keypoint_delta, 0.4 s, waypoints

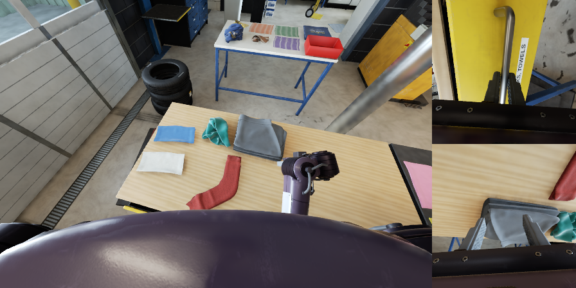R 311 581 262, 0 91 42, -100 0 0, 60. L -308 866 32, 23 50 83, -13 87 -49, 12. Base. Head 0 58. Camera 1574, 0 85 53, 100 0 0

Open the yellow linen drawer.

R500500501 L488499454500489507497509496 B500500500
